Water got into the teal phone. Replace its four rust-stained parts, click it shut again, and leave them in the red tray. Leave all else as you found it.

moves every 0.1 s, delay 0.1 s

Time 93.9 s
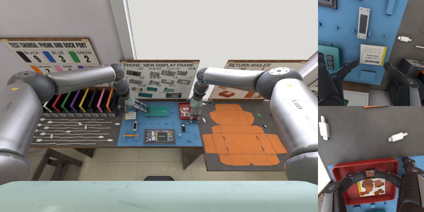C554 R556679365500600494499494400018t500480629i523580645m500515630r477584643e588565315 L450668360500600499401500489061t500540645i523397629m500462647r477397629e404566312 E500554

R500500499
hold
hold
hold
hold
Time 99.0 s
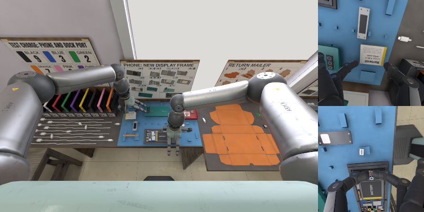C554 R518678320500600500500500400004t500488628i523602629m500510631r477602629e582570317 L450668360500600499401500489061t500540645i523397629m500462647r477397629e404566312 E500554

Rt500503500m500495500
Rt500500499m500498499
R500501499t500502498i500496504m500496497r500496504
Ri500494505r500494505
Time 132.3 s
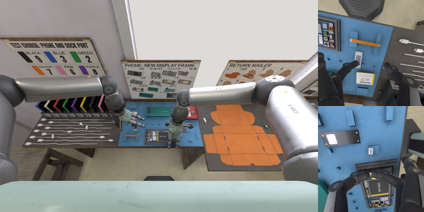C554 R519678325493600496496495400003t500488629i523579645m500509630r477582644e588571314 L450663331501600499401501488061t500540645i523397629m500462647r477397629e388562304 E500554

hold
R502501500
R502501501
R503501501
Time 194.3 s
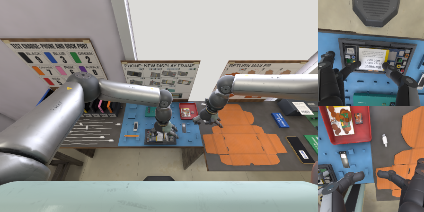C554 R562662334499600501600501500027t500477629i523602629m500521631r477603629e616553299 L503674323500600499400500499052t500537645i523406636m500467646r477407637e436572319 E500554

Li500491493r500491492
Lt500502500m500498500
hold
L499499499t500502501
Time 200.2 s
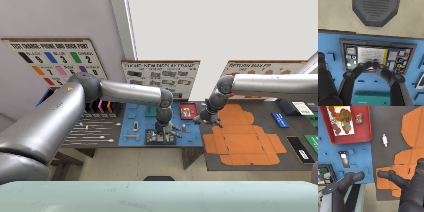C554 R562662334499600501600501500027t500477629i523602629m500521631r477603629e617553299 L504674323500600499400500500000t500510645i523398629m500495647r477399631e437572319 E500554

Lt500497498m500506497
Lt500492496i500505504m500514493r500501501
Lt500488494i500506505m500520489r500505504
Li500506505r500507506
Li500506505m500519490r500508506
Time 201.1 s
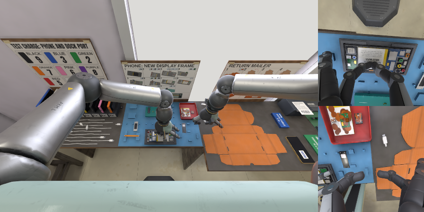C554 R562662334499600501600501500027t500477629i523602629m500521631r477603629e616553299 L504674322500600499400500500000t500509644i523409638m500496646r477409639e437572319 E500554

L499494499t500529501i500489491m500468501r500494495
L499491499t500528501i500491493m500468501
L499490499i500494495r500493495
L499490499r500495496
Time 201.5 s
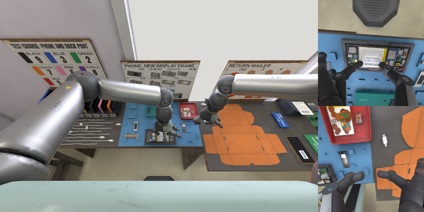C554 R562662334499600501600501500027t500477629i523602629m500521631r477603629e616553299 L504671322501600499400501500050t500534645i523399630m500467647r477407637e436571319 E500554

L499493499r500494496
L499496499
Lr500496497
Lr500494495
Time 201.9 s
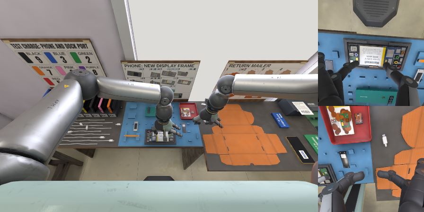C554 R562662334499600501600501500027t500477629i523602629m500521631r477603629e616553299 L503669322501600499400501500058t500539645i523398629m500463647r477402634e436570319 E500554

hold
hold
hold
Lt500502500m500498500r500499499
Lt500511502m500489502
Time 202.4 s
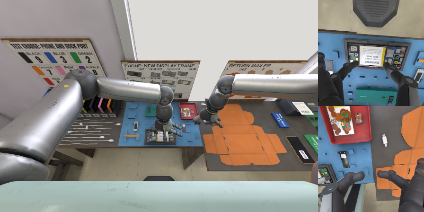C554 R562662334499600501600501500027t500477629i523602629m500521631r477603629e616553299 L504669322501600499400501500058t500539645i523398629m500463647r477398630e436570319 E500554

Lt500521503m500476502
Lt500531501m500468500
Lt500528498m500473498
hold
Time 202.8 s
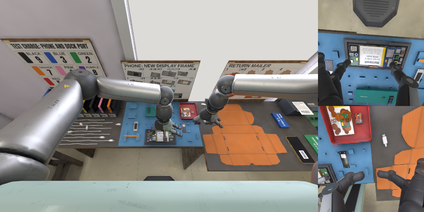C554 R562662334499600501600501500027t500477629i523602629m500521631r477603629e616553299 L504669322501600499400501500115t500565648i523398629m500433648r477399630e436570319 E500554

Lt500511497
hold
Lt500503499
L498497499t500497500m500503500e500495501
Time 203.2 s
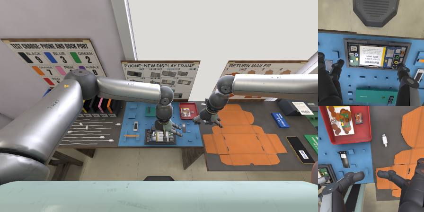C554 R562662334499600501600501500027t500477629i523602629m500521631r477603629e616553299 L504669322501600499400501500126t500575645i523398629m500427647r477399630e436570319 E500554

L497494499500502500500t500493500m500507500e498489502
L495492499500503500500t500490500m500510500e499485503
L494492499500503500500t500489500m500510500e499485503
L491493499500506500500t500491499m500510499e493490501
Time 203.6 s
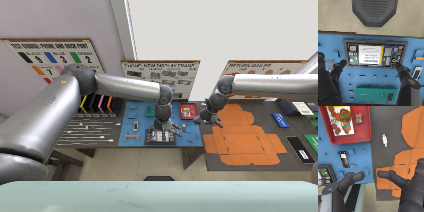C554 R562662334499600501600501500027t500477629i523602629m500521631r477603629e616552299 L502666322500600499400501503112t500566645i523398629m500437647r477399630e435563321 E500554

L485496498500511500500t500492499m500511499e488493500
L481499498500514500500t500494500m500511500e486493500
L480501499500515500500t500494500m500511500
L480500499500515500500t500493500m500511499
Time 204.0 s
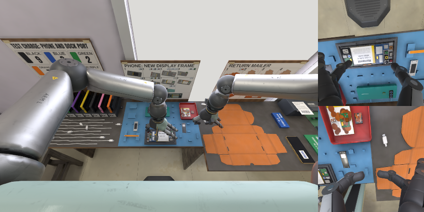C554 R562662334499600501600501500027t500477629i523602629m500521631r477603629e617552299 L495665322500600499403501522091t500558645i523398629m500449647r477399630e429560321 E500554

L479500498500515500500t500492500m500511494
L479501499500515500500t500491500m500511489
L479501499500516500500t500491500m500511486
L478501499500516500500t500491496m500510489e481500496
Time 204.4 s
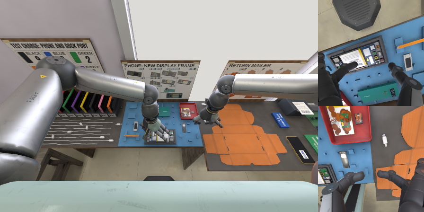C554 R562662334499600501600501500027t500477629i523602629m500521631r477603629e617552299 L486666322500600499411501545068t500550645i523398629m500465637r477399630e422558320 E500554

L479501499500516500500t500491493m500510494e479502495
L479501498500515500500t500491490m500511498e483497496
L479501498500515500500t500491488m500510499e484495496
L479501499500515500500t500491489m500511500e483497495
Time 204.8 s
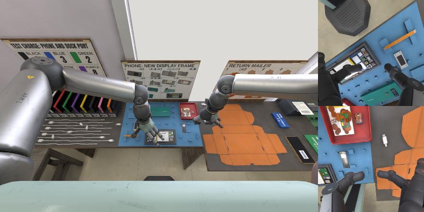C554 R562662334499600501600501500027t500477629i523602629m500521631r477603629e617552299 L477666322500600499424501565044t500538636i523398629m500477631r477399630e414558317 E500554

L480501499500515500500t500491493m500505500e483496495
L480501499500515500500t500492497m500505500e484495495
L479501499500516500500t500493500m500504500e486494495
L479501499500516500500t500494500
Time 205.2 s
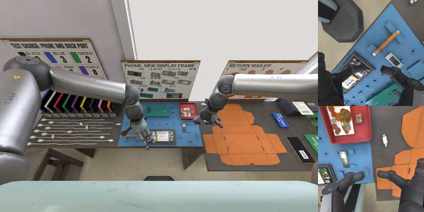C554 R562662334499600501600501500027t500477629i523602629m500521631r477603629e617552299 L468667321500600499441501581027t500528629i523398629m500483631r477399630e407556315 E500554

L479501498500515500500t500493500
L479500498500515500500
L479501499500516500500t500495500
L480501499500516500500t500495500
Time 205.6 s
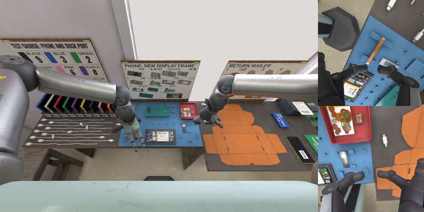C554 R562662334499600501600501500027t500477629i523602629m500521631r477603629e617553299 L459668321500600498462501593019t500522629i523398629m500485631r477399630e400554312 E500554

L480501499500515500500
L480501499500514500500t500498500
L481501499501514500500t500499498i500501501m500504498r500499499
L483501498501513500500t500499500i500499500m500500499
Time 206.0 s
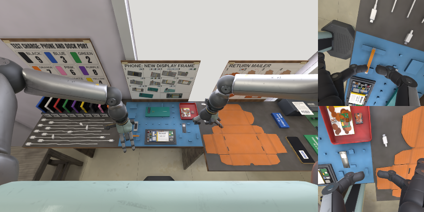C554 R563662334499600501600501500027t500477629i523602629m500521631r477603629e617553299 L451669321500600499484501599015t500519629i523398629m500486631r477399630e394552308 E500554

L487500498500510500500t500499499m500501499
L489500499500508500500t500498501m500498501r500498498e492503494
L490501499500508500500t500498500e490506493
L493502499500506500500e491508494
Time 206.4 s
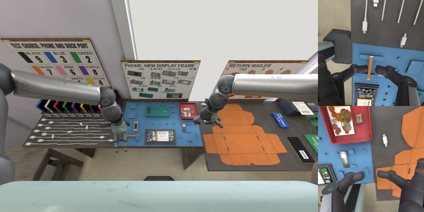C554 R563662334499600501600501500027t500477629i523602629m500521631r477603629e617553299 L446669321500600499498501600014t500517629i523397629m500486630r477399631e389553305 E500554

L497503499r500497497e495507497
L499504499e499508499
L500503499
L500504499
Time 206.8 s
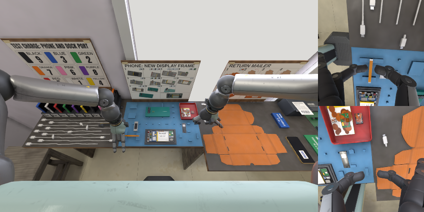C554 R563662334499600501600501500027t500477629i523602629m500521631r477603629e617553299 L445671321500600499500501600014t500517629i523397629m500486631r477399631e388556304 E500554

L500504499
L500504499
L500504499
L500504499
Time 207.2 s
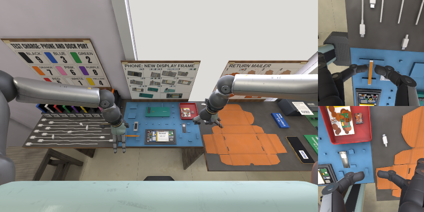C554 R563662334499600501600501500027t500477629i523602629m500521631r477603629e617553299 L445673321500600499500501600014t500517629i523397629m500486631r477399631e388557304 E500554

L500503499
L500502499
hold
L500500499
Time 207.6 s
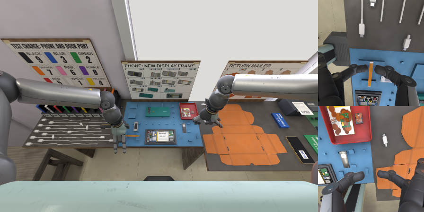C554 R563662334499600501600501500027t500477629i523602629m500521631r477603629e617553299 L445674321500600499500501600014t500517629i523397629m500486631r477399631e388558305 E500554

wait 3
L500503499
L499508499
L499509499
L500508500
